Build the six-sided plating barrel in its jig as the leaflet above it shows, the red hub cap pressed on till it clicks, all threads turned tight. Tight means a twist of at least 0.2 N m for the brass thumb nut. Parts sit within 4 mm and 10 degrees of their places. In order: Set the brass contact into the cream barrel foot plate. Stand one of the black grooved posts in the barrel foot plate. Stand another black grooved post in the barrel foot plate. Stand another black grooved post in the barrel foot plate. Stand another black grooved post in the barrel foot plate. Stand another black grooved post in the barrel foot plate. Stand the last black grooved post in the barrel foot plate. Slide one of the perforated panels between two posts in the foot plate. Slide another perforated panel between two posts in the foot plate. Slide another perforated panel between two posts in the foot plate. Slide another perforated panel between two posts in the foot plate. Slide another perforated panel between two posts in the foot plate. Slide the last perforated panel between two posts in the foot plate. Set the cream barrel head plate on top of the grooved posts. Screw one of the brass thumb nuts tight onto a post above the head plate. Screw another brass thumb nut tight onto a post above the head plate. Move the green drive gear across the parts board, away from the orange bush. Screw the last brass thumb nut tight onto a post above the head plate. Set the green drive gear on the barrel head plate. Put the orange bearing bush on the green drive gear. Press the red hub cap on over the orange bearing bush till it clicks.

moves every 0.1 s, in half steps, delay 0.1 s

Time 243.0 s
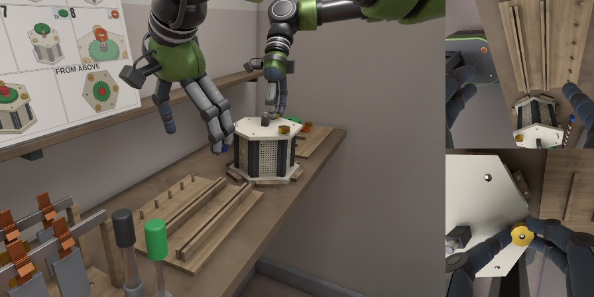C521 R534553447503600503560496580014t500484644i512515646m488516646e625479438 L488538361515598515428500570099t500559646i512442647m488443647e580485340

R501498506500640504500
R502498504501626506500
R505498503501608506500
R505498503501578506500
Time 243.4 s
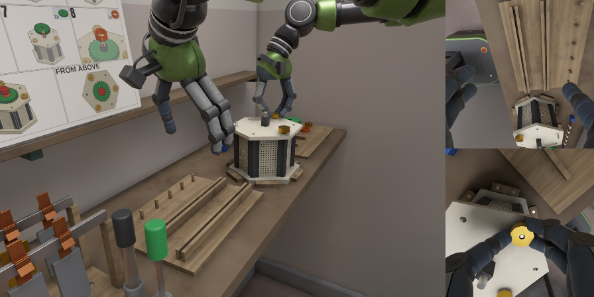C521 R534553447504600501597496523014t500484644i512515646m488516646e632482435 L488538361515598515428500570099t500559646i512442647m488443647e580485340

R503498502500544504500
hold
hold
hold
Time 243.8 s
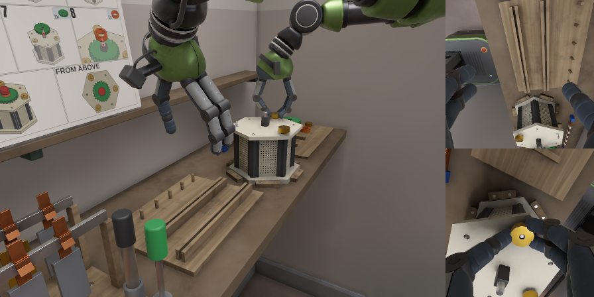C521 R534553447503600500600497496014t500484644i512515646m488516646e634483433 L488538361515598515428500570099t500559646i512442647m488443647e580485340

hold
R504496500502494501500t500514494i500489496m500488496
R503496499502486501500t500499500i500499500m500499500
R503494499499470502500t500499500i500501500m500501500
R501494498499452502500t500498500i500503500m500503500
